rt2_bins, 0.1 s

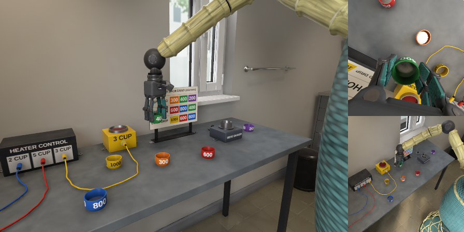R 791 -53 171, 1 0 -100, -8 100 0, 56. Base. Camera 125 423 376, 73 -64 -24, -66 -75 0

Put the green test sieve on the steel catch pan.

0 123 109 129 128 128 128 150 128 128 128
